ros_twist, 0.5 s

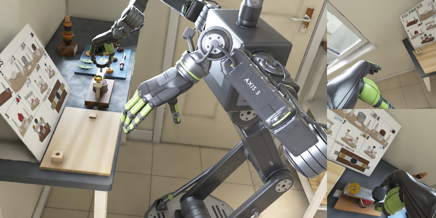R 435 -261 142, 0 0 -100, 87 -50 0, 22, tips 15 21 124, 15 72 125, 7 43 72, -10 40 63, -21 39 57. L 407 358 325, 0 0 -100, -100 0 0, 96, tips 15 12 123, 21 -106 124, 4 -106 125, -13 -107 122, -28 -104 102. Base. Camera 613 987 806, -28 -78 -56, -96 26 13

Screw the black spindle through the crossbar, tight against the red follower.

right_twist: {linear: {x: -0.002, y: 0.002, z: 0.003}, angular: {x: -0.03, y: -0.03, z: -2.10}}
right_gripper: {position: 0.007}
right_thumb: {thumb_x: 0.001, thumb_y: 0.003, thumb_z: -0.002}
right_index: {index_x: 0.000, index_y: 0.000, index_z: 0.000}
right_middle: {middle_x: 0.000, middle_y: 0.000, middle_z: -0.010}
right_ring: {ring_x: 0.000, ring_y: 0.000, ring_z: -0.009}
right_little: {little_x: 0.001, little_y: 0.001, little_z: -0.005}
left_twist: {linear: {x: 0.000, y: 0.003, z: -0.001}, angular: {x: 0.00, y: 0.00, z: 0.00}}
left_gripper: {position: 0.096}
left_thumb: {thumb_x: 0.000, thumb_y: 0.000, thumb_z: 0.000}
left_index: {index_x: 0.000, index_y: 0.000, index_z: 0.000}
left_middle: {middle_x: 0.000, middle_y: 0.000, middle_z: 0.000}
left_ring: {ring_x: 0.000, ring_y: 0.000, ring_z: 0.000}
left_little: {little_x: 0.000, little_y: 0.000, little_z: 0.000}
cmd_vel: {linear: {x: 0.000, y: 0.000}, angular: {z: 0.000}}
